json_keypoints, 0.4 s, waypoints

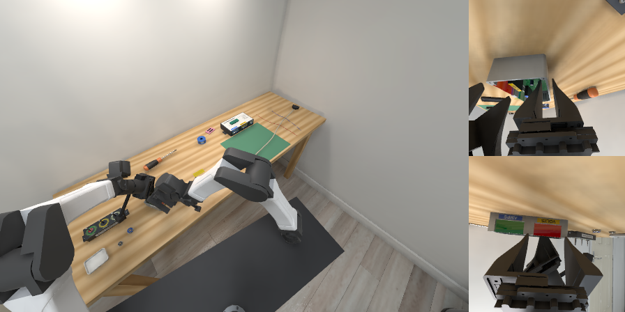R 436 77 47, 62 55 -56, -67 74 -1, 69. L 507 135 30, 36 -42 -83, 75 66 -1, 20. Camera 22 -38 703, 57 -32 -76, -49 -87 0
{"right": {"points": [362.1, 11.2, 115.0, 465.8, 43.9, 47.5, 406.4, 110.1, 46.9]}, "left": {"points": [463.7, 185.8, 129.5, 522.4, 148.7, 29.6, 492.5, 122.1, 29.9]}}

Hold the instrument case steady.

{"right": {"points": [345.0, -2.0, 177.4, 452.4, 34.5, 118.4, 393.4, 100.5, 118.3]}, "left": {"points": [460.1, 187.0, 132.6, 514.8, 151.0, 30.0, 484.9, 124.5, 31.2]}}
